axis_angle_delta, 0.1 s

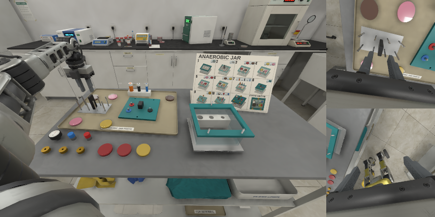R 330 -249 360, 0 0 -100, -29 -96 0, 110. L 404 667 132, 0 0 -100, 44 -90 0, 36. Base. Camera 115 43 450, 68 39 -62, 50 -86 0

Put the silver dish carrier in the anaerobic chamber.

right position: 0.0 0.0 0.0
left position: 0.0 0.1 -0.6; rotation: -0.93 -0.35 0.06 0.4
base: 0.0 0.0 0.0
